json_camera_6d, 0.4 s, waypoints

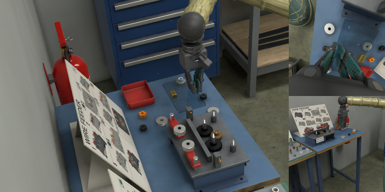R 172 -36 1507, 11 79 61, -95 26 -15, 9. Camera 1009, -11 -79 -61
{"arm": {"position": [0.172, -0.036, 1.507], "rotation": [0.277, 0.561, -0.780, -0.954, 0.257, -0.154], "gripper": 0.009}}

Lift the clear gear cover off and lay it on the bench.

{"arm": {"position": [0.177, 0.013, 1.554], "rotation": [0.276, 0.560, -0.781, -0.955, 0.253, -0.156], "gripper": 0.000}}
